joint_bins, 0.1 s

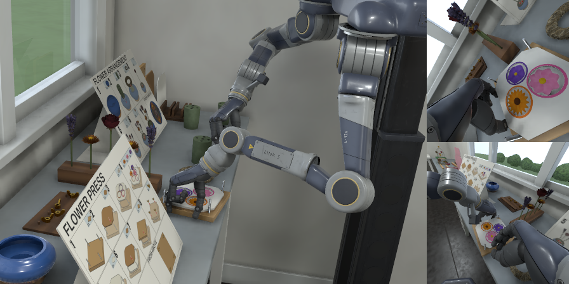R joints 67 63 -124 126 31 -39 66, 323 -35 136, -18 43 -88, 92 39 0, 3, tips 15 38 124, 24 56 125, 6 55 125, -10 40 66, -22 39 60. L joints 73 23 -108 100 0 -60 17, 450 133 21, 8 20 -98, -93 36 0, 36, tips 14 -12 125, 15 -82 126, 6 -44 74, -10 -41 66, -21 -39 60. Torso joints 648. Base. Camera 534 1426 730, -10 -92 -37, -99 8 9

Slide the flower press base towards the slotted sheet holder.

128 128 128 128 128 128 128 6 128 128 128 128 128 128 128 128 128 128 128 128 128 128 128 127 129 129 128 130 129 127 39 128 124 127 128 132 127 128 128 128 128 128 128 128 128 127 128 128 128 128
